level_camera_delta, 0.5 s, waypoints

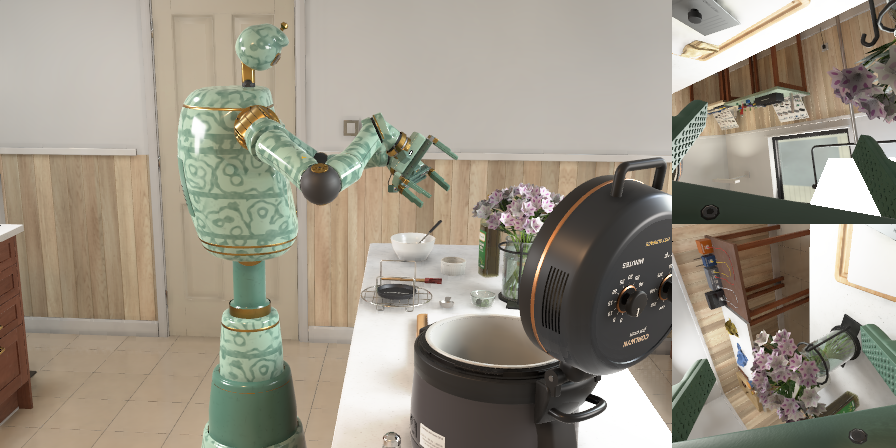R 271 329 1952, 81 58 13, -57 82 -10, 110. L 292 438 2243, 66 52 -55, 74 -30 60, 110. Base. Camera 792, 0 23 97, 100 0 0

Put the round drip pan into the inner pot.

R500500500 L440569521542514547500 B500500500
